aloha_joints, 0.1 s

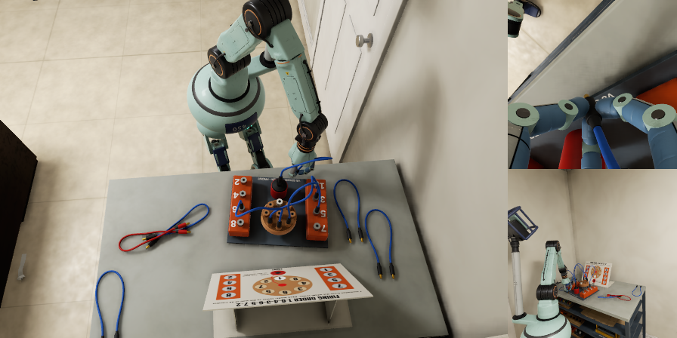R joints -13 20 120 -16 33 30, 397 61 48, 3 -12 -99, 100 -6 4, 7, tips 0 -12 143, 10 6 143, -10 5 143. Torso joints 272. Base. Camera 906 -359 1213, -44 21 -87, 44 90 0
[-0.221, 0.352, 2.088, -0.285, 0.581, 0.524, 0.05, 0.000, -0.012, 0.143, 0.010, 0.006, 0.143, -0.010, 0.005, 0.143, 0.272, 0.000, 0.000, 0.000]

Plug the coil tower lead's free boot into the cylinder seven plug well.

[-0.232, 0.301, 2.039, -0.262, 0.691, 0.684, 0.25, 0.000, 0.019, 0.120, -0.025, -0.015, 0.107, 0.027, -0.015, 0.105, 0.272, 0.000, 0.000, 0.000]
